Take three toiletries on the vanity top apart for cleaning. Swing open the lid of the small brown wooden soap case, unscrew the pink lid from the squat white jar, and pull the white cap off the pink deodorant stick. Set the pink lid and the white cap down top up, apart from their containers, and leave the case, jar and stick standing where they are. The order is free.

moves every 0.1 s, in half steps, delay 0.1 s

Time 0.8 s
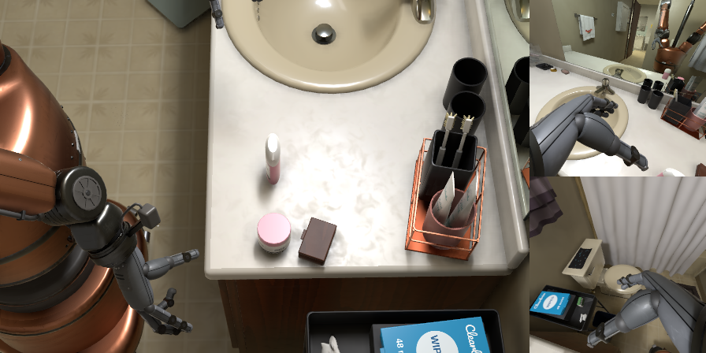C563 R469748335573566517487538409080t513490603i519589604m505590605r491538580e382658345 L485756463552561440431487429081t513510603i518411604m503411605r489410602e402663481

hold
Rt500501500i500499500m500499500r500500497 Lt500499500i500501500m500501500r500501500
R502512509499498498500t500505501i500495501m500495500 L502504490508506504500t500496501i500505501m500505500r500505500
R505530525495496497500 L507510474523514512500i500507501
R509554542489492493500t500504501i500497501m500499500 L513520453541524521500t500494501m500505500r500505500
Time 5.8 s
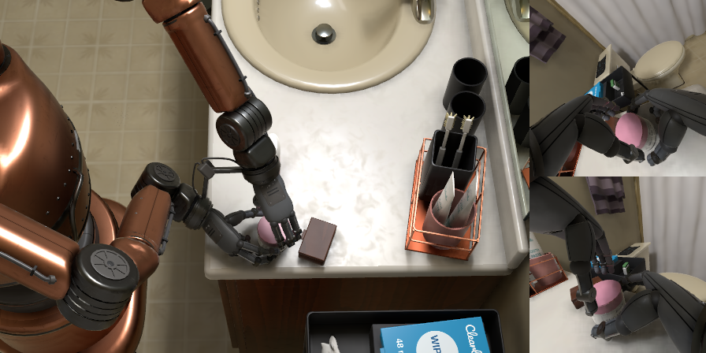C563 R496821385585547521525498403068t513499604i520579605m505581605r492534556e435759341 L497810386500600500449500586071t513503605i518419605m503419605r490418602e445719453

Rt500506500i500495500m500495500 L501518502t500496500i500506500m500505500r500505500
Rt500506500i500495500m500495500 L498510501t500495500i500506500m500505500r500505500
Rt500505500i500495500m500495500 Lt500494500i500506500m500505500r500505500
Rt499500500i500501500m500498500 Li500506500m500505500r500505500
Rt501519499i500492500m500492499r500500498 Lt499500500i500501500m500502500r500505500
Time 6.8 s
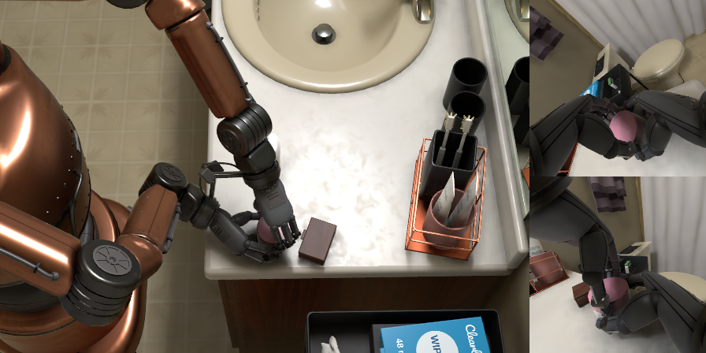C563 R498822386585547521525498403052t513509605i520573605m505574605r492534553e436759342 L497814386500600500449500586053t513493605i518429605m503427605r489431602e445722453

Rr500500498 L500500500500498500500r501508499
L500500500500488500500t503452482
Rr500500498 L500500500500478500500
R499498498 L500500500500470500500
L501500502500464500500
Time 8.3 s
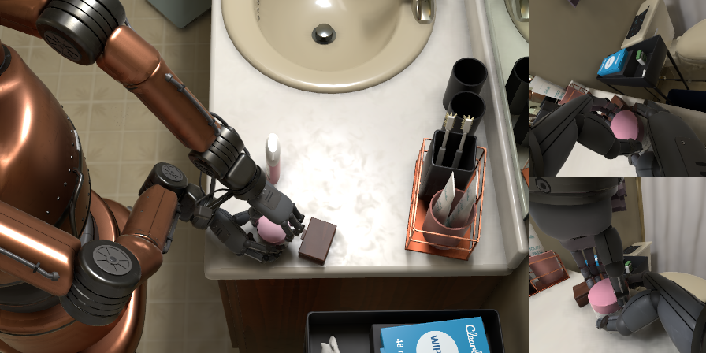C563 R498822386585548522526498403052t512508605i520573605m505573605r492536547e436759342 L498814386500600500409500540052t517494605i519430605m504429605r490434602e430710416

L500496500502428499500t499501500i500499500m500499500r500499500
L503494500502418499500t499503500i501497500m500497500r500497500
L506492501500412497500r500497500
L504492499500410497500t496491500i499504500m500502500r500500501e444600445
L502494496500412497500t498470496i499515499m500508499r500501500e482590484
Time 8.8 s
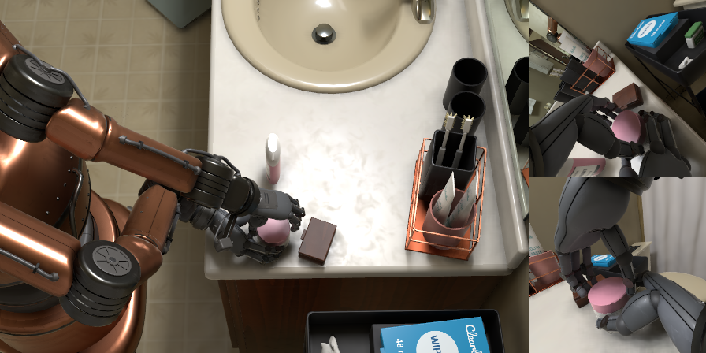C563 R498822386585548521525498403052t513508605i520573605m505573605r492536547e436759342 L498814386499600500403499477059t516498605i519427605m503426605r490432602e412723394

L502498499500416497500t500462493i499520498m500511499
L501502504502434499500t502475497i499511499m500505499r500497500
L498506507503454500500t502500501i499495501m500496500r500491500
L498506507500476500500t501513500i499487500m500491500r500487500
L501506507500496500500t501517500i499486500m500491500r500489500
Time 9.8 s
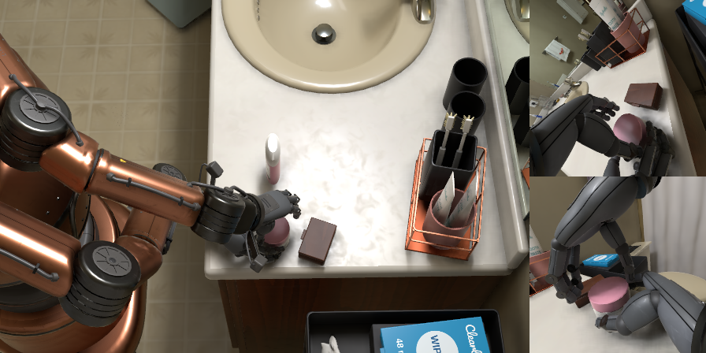C563 R497822386585547521525498403052t514509605i520573605m504573605r492536547e436759342 L499813386500600500418500442070t514501605i518418605m503419605r489419602e410734392

L494504505500604503500t499500500
L493506504500604503500t499495501
L493504498498602501500t500492502
L494500499498594501500t497494501
L496500501498588501500t496498500
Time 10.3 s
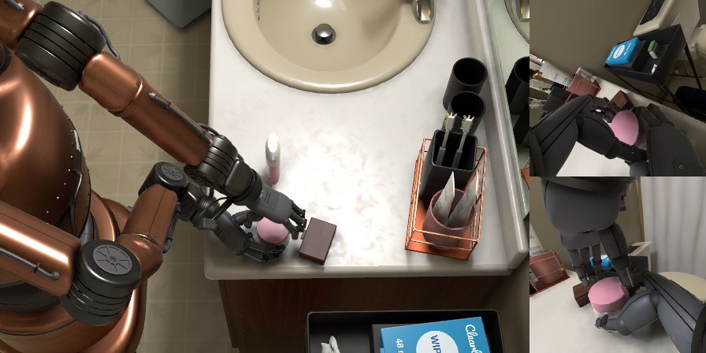C563 R498822386585547521525498403052t514508605i520573605m504573605r492536547e436759343 L497814385499600501409499541070t516502605i518420605m503419605r490419602e434709423

L498500501498580501500t497489499i500511500m500512500r500511500
L501500504497570500500t498490500i500507500m500504500r500506500
Rt503548481m501475493 L502500506497550500500t499498500i500503500m500504500r500503500
Lt499499500i500500499m500501500r500505500
L503500503498506501500t500479498i500512500m500507500
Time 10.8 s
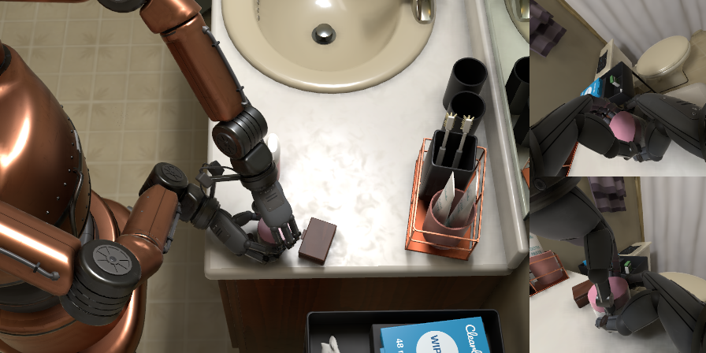C563 R498822386585548521525498403052t514509605i520573605m505573605r492536547e436759342 L497814386500600500447500585057t514495605i518426605m503424605r490425603e444720450

Lt501460490i499523497m500513498
Lt503450483i499528495m500516497
Lt502452483
L500502500501484502500t502452482i499529494m501518497r500507499
L500502500501454502500t500458486i499525495m501517497
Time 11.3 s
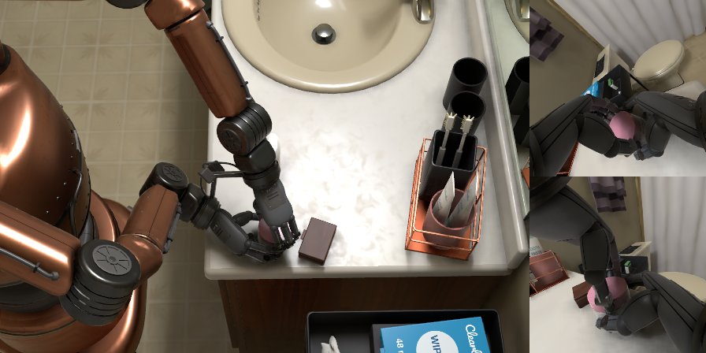C563 R498822386585548521525498403052t513509605i520573605m506574605r492536547e436759342 L497814386500600500450500586052t516491605i518428605m502426605r489430603e445721452

L501502502502430499500t498465491i500521497m501513498r501505499
L504500505502420499500t497473494i500516498m501510498
L505498506502412499500t496482497i500510499m501507499r501503500
L506498508502404499500t496487499i499507500m501506500r500502500
L506496508503400497500t496490499i499506500m501505500r500501500
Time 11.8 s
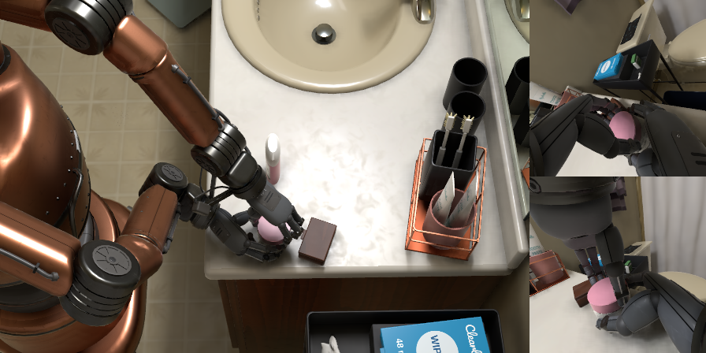C563 R498822386585548522526498403052t512508604i521572605m506574605r492536547e436759342 L497814385499600499409500541053t515493605i519429605m503426605r490431602e432709420

L507494505503398497500t496492500i499504500m500504500
L506492501500398497500t497485499i499507500m500506499e417612416
Re498502494 L504492499500396497500t499471495i499514498m500510498r500503500e463610465
Rt508549481 L503492500502404496500t500474497i499513499m500508499
L500494503503426497500t501493500i500503500m500502500r500501500
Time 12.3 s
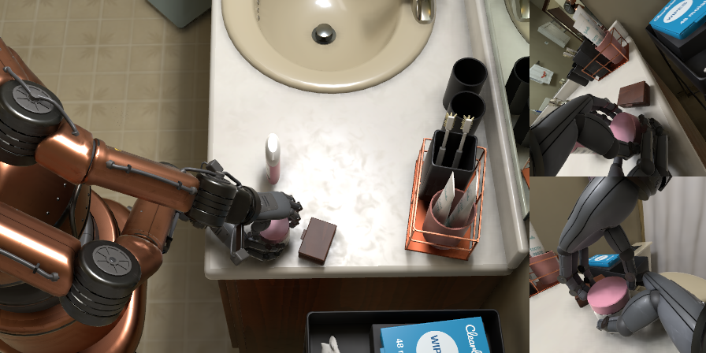C563 R498822386585547522526498403052t511508604i521572605m507573605r492536547e436760342 L498814386499600499413499450054t513494605i518429605m504427605r489431602e409733391

L500496503502450499500t501503500i500497500m500498500r500499500
L500496503500476500500t503505500i500495500m500496500r500497500
L498494501500496500500t504507500i500493500m500495500r500494500
L499494498498522501500t504509500i499491500m500494500r500489500
L499494498498546501500t504510500i499494500m500496500r500491500
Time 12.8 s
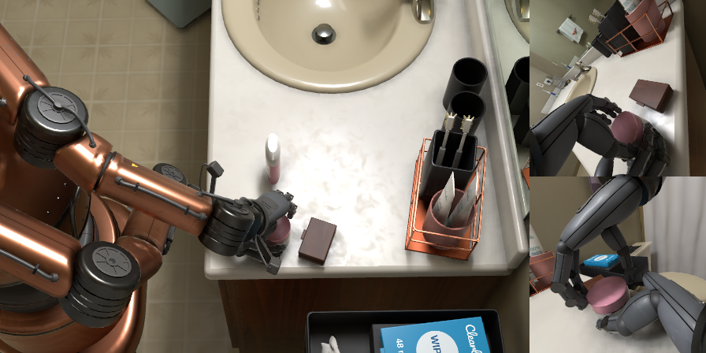C563 R498822386585548522526498403052t512508604i521572605m507573605r492536547e436759342 L499814386500600500438500421060t511496605i519425605m504423606r489427602e415742396

L497492497498572501500t503510499m499498500
L497496500500594503500
L494502502501602502500t500507498
Rt507549481m498475494 L494506505501602502500t499501500
L491506502500602503500t498497500
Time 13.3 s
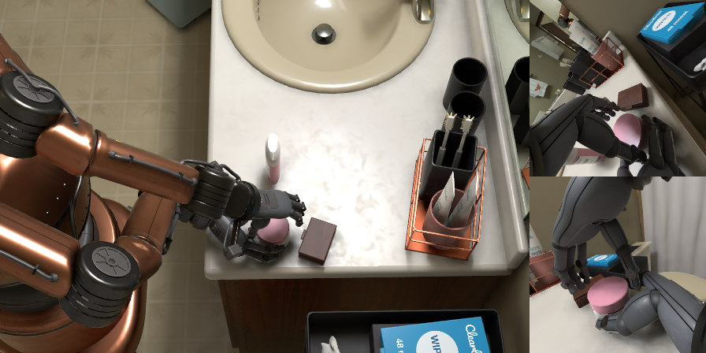C563 R498822386585547522525498403052t513508604i521572605m507573605r492536547e436760342 L498813386499600500402499479074t515506604i518419605m503419606r489419602e412723394

L493504498500602503500t498495501
L496500498498598501500
L496500498497590503500t497498500i500502500m500501500r500502500
L497500500497578503500t498490500i500511500m500511500r500511500
L501502504498568501500i500511500
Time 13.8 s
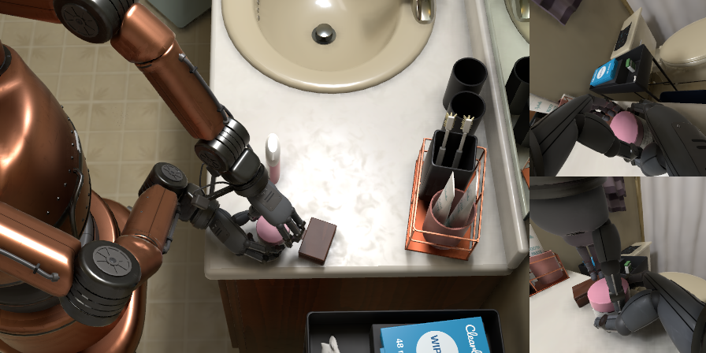C563 R498822386585548521525498403052t516508605i520572605m505572605r492536547e436760342 L497813385499600501423499564069t514500605i518419605m503419606r489419602e439711434

L502502506498544501500t499500500i500501500m500500499r500504500
L502502506498518501500t499488500i500503501m500499500
L500502503500504500500t500468495i499513500m500505499
Lt503452486i499526497m500512498
Rt502549481m500476494 Lt502455486
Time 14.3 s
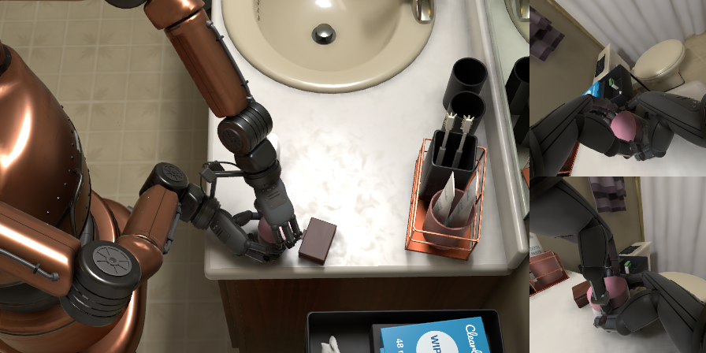C563 R498822386585548521525498403052t517508605i520572605m505572605r492536547e436760342 L498813386500600500449500586055t515494605i518427606m503425605r489426602e445720452

Lt502454483i499529494m501517497r500505500
Li499530493
Rt500548481 Lt501456484i499529494
Lt500462489i500523496m500513498
Lt499469493i500518498m500510499r501504499
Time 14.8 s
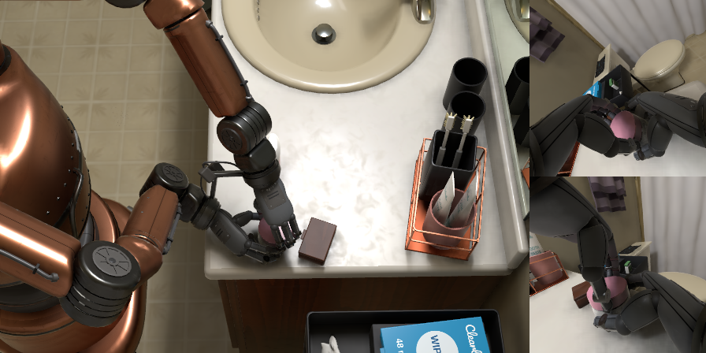C563 R498822386585548521525498403052t516508605i520572605m505572605r492536547e436760342 L498813386501600500449501586053t515492605i517428606m503426605r489430603e445720452

Lt498478496i500513499m500507499r501503499
L497506500501478502500t497487499i500508500m501505500r500502500
L497506500501450502500t497492500i500504500m501503500r500500501
L498504501501428502500t498493500
L503502503501418502500t501483499i500507500m500505500r500501500
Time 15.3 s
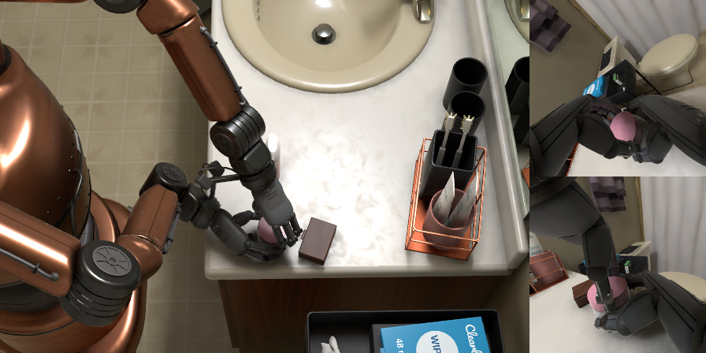C563 R498822386585548521525498403052t515508605i520572605m505573605r492536547e436760342 L497813385500600499435501576055t513495605i518428606m504426605r489430602e443715444

L505500506503410500500t503467493i499516498m500510499r500503499
Rt502549481 L505500506504402499500t505452484i499526495m500515498r500505499
L507498505504398499500t504452483i499527494m500516497r500506499
L507494502502396499500t504451481i499530493m500519496
L506492501500396497500t503453483i498528494m500518497
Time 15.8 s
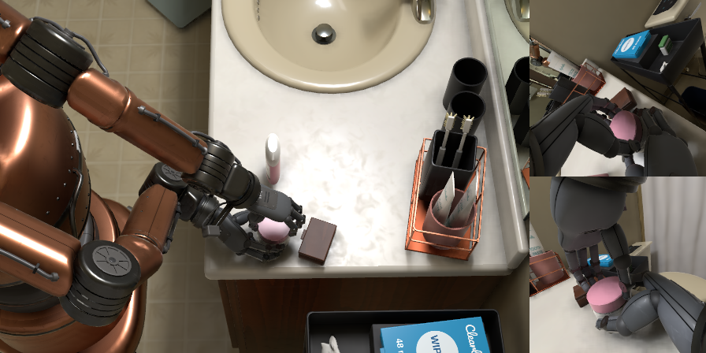C563 R498822386585547522526498403052t512508604i520572605m505573605r492536547e436760342 L498814386499600500400499502053t515492605i519429606m503426605r489431602e419716401

R497502497 L503494497502398496500t501459487i498523496m500514498
L500496497503408497500t500467492i498518498m500511499r501503500
L500498500503432497500t500476496i500514499m501509499r501502500
L500496503502456499500t500485498i500509499m501506499r501501500
L500492503500480500500t502489499i500506500m501505499r500501500
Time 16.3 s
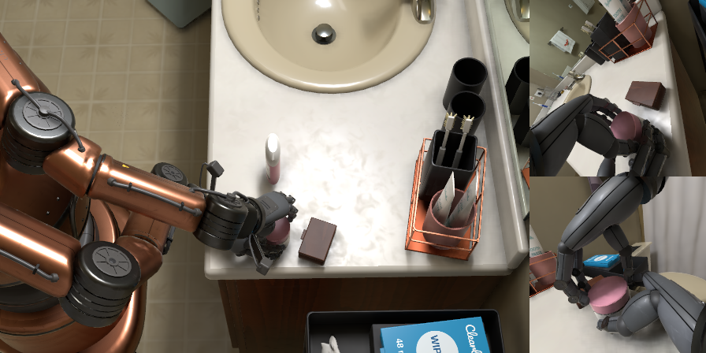C563 R498822386585547521525498403052t511508604i521572605m506573605r492536547e436759342 L498814385500600500433500426053t512492605i518428606m503426606r489431602e413742394

Rt507549481 L500488500t504492500i499505500r499500500
L500484500
L500482500t505482498i498510499m500508499r500501500
Lt505467492i499519497m500511498r501505500
Lt498504500i500498500m500501501r501500500
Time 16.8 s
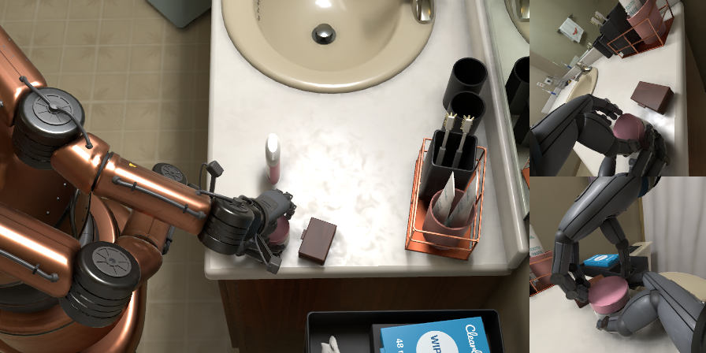C563 R498822386585547522525498403052t512508604i520572605m506573605r492536547e436760342 L499811386500600500439500420037t515483604i517435605m504431605r489431602e415741396

Lm500498501
hold
hold
hold
L500498500t500511500i500490500m500490500r500490500
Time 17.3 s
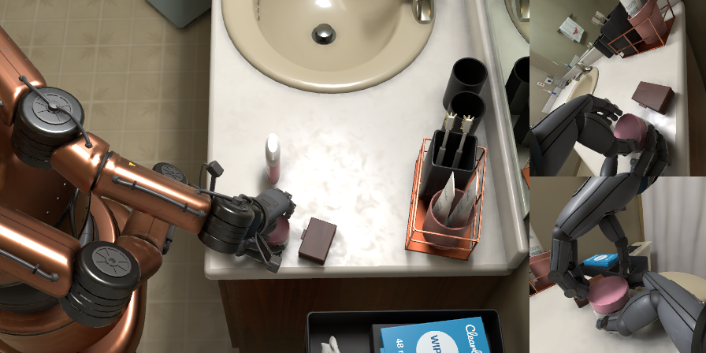C563 R498822386585548522525498403052t512508604i520572605m505573605r492536547e436760342 L498811386500600500440500420046t513490605i518431605m504431605r490431602e415741396

L500496500500504500500t500515500i500485500m500485500r500486500
Rt506549481 L497494500500520500500r500487500
L494496499500540500500
L494498499500564500500
L496500501501584502500
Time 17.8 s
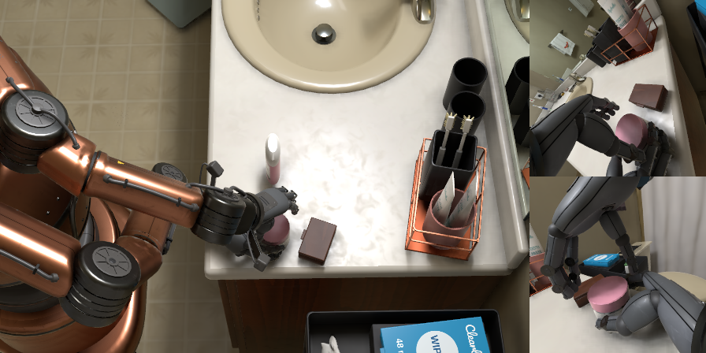C563 R498822386585548522525498403052t513508604i520572605m505573605r492536547e436760342 L498811386500600500424500435075t514504605i518416606m503416605r490417602e410737392

L495502504501594502500t498502499
L495504504500594503500
L497504503500596503500
L497502500500596500500t500499500
L497500500498596501500t499500500
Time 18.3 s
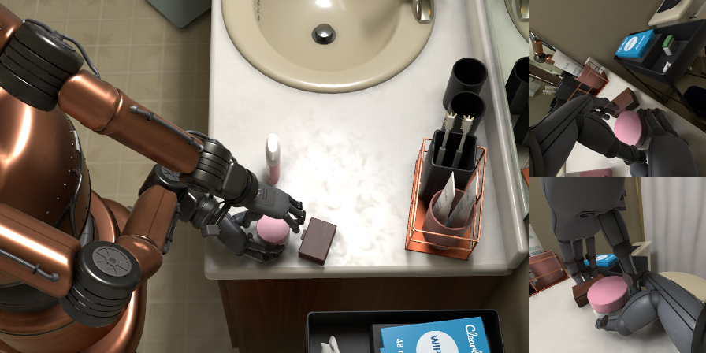C563 R498822386585548522525498403052t513508604i520572605m505573605r492536547e436760342 L497811386499600500401499517076t515505604i518416605m503416605r490416602e419712402

L497500500498594501500t496502500
L501498504497580500500t494505499
L502498506500562500500t494506499
L504498505500534500500t498503499
Lt501500500
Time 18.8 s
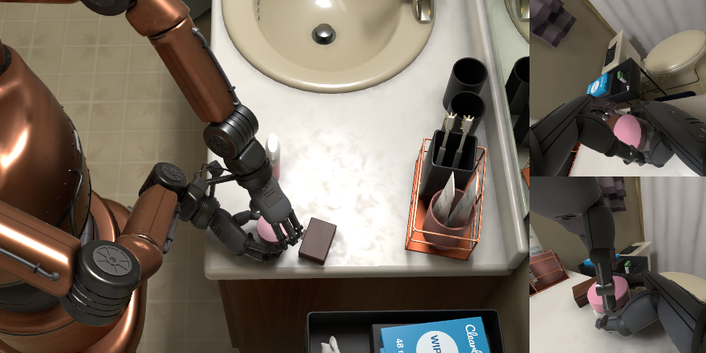C563 R498822386585548521525498403052t513508604i520572605m505573605r492536547e436760342 L497810385500600500436500577077t511506604i518416605m503416605r490416602e441711442

hold
hold
L500500503500500500500
hold
L501504502t500495501i500502501m500501500r500502500
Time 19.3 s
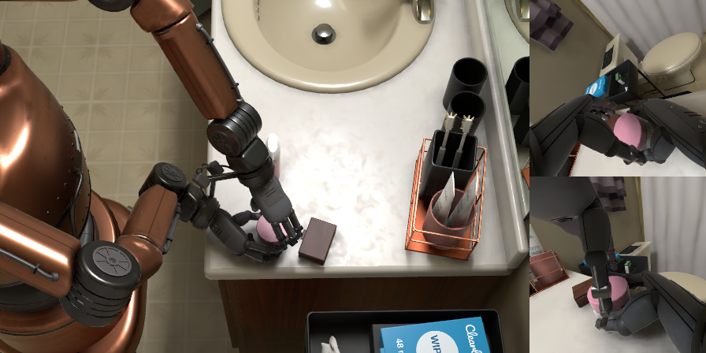C563 R498822386585548521525498403052t513508604i520572605m505573605r492536547e436760342 L497810386500600500438500578077t512505605i518416605m503416605r490416602e442712445

L501510504t501480502i500510502m500505500
L501512504t500492501i500504501m500502500
L501512502t501477500i499513501m500507500
L500512500t500510498i500503498m500509500r500510500
L500510500i500504498m500511500r500511500
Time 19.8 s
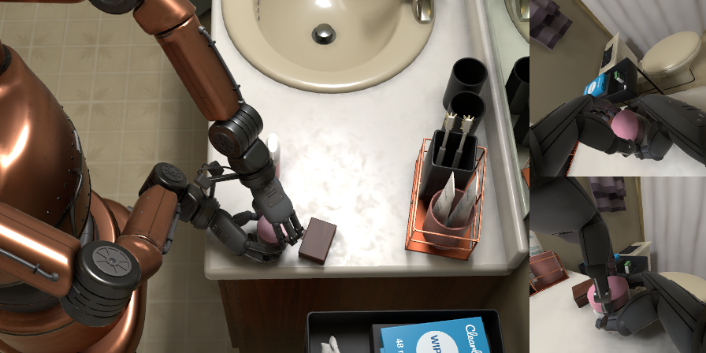C563 R498822386585548521525498403052t513508604i520572605m505573605r492536547e436760342 L497813386500600500437500578057t513493606i517424607m504421605r490418602e443714445

R498498501 L500510500t500491500i500501501m500502500r500503500
L498506501t502466496i500512501m500505499
Lt504450488i499522499m500509498
Lt504456488i499523498m500512498
Lt504457486i499526496m500517497r500503500
Lt504458486i500527496
